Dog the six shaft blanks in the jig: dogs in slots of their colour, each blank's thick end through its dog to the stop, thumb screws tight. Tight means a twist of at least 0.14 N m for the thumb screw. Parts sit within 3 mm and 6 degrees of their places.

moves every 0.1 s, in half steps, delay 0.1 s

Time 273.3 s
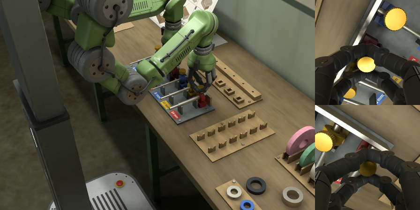C541 R525729537499600500586500450000t519496646i518506646m482506646r482495646e466694497 L503730579500600500441500420000t519503646i518493646m482494645r482504645e426673579

R497498501 L497502501500500500500
R497498501501500498500
hold
R498498499
Ri500476486m500476486r500524486 Li500526485m500521488r500478487
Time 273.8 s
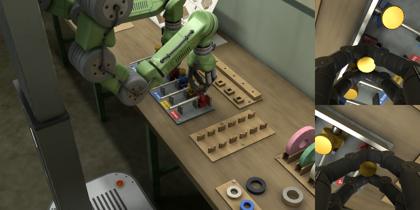C541 R525729537500600500586500449000t519496646i518506646m482506646r482495646e465694497 L503730579500600500440500420000t519503646i518493646m482494645r482504645e426673579

Rt499511494i500482491m500482491r500517491 Lt500489493i500519489m500516492r500484491
Rt499501498i500496497m500496497r500504497 Lt500500498i500506496m500504498r500497498
Rt499493500i500505500m500505500r500494500 Lt500508500i500496500m500495501r500507501
Rt500493501i500506501m500506501r500493501 Lt499507501i500494501m500494502r500507502
Rm500505501
R497500501500492500500t500496501r500495501 L498500499500492500500t500503501i500496501r500504501
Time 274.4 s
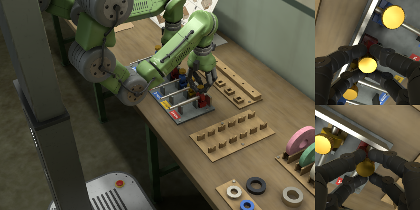C541 R526729537500600500586500449006t519489646i518511646m482511646r482490646e465694497 L503730579499600500440500420006t518511646i518489646m482489646r482510647e426673579

R496500500499452502500 L498498499500452500500t500501500m500499500
R497500498499410502500t499500500r500499500 L498498499500408500500r500501500
R498498499500388500500t500501500 L498498499500386500500
R498498499500382500500 L500498500501382498500
R499498502502382501500 L498498499500382500500
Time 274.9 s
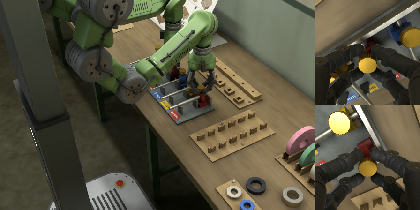C541 R525729537500600499598500522008t518488647i518512647m482512647r482488647e465691496 L503730579500600500512500401008t518512646i518488647m482488646r482512647e426677579

R499498502502382501500 L497498501500382500500
R498498499500382500500 L497498501502382501500
R498498499500382500500 L497500501502380501500
R498500499500382500500 L498498499500380500500
R498500499500382500500 L498498499500382500500
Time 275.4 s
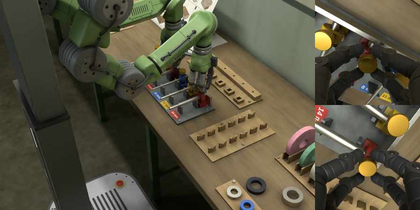C541 R525729537500600499527501596008t519488647i518512647m482512647r482488647e464687496 L502730579500600500593500464008t518512646i518488647m482488646r482512647e427682579

R497498501500382500500 L498498499500382500500
R497498501500382500500 L498500499500382500500
R498498499502382501500 L498500499500382500500
R498498499502382501500 L498498499500382500500
R498498499500382500500 L498498499500382500500
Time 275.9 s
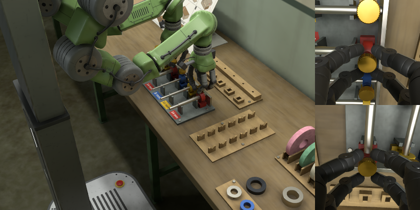C541 R525729537499600500428499569008t519488647i518512647m482512647r482488647e463682495 L503730579500600500576500565008t518512646i518488647m482488646r482512647e428687579

R497500501500382500500 L498498499500382500500
R497500501500382500500 L498498499499382502500
R498498499500382500500e498492499 L497500501499382502500e506506501
R498498499500382500500 L499500502500382500500
R498498499500382500500 L497500501502382501500
